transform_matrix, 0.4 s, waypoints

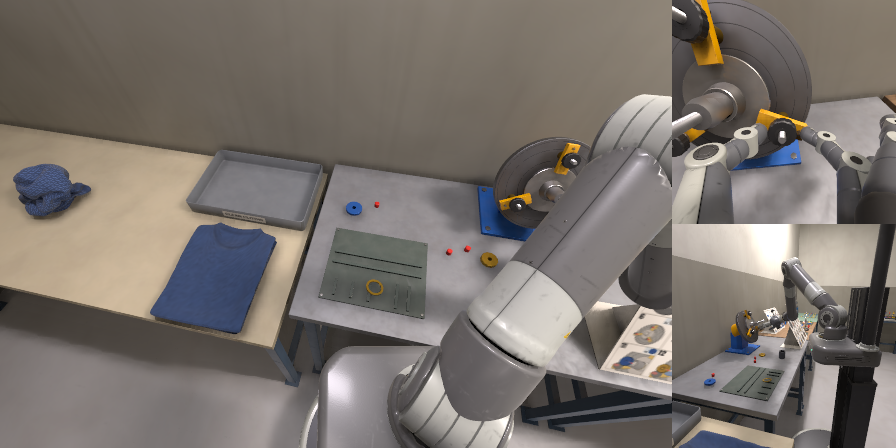R 509 -502 1045, 88 -19 -43, -28 -95 -15, 44, tips 0 -34 176, 30 122 159, 0 32 178, -30 122 159. Base. Head 0 54. Camera 13 156 1694, 59 0 -81, 0 -100 0
matrix: 0.374 -0.280 0.884 0.509 -0.254 -0.948 -0.193 -0.502 0.892 -0.152 -0.425 1.045; gripper: 0.044; thumb: 0.000 -0.034 0.176; index: 0.030 0.122 0.159; middle: 0.000 0.032 0.178; ring: -0.030 0.122 0.159
base: 0.000 0.000 0.000
head: -0.001 0.940

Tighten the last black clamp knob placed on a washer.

matrix: 0.463 0.063 0.884 0.509 0.482 -0.855 -0.192 -0.502 0.743 0.515 -0.427 1.046; index: 0.030 0.123 0.158; ring: -0.030 0.124 0.158
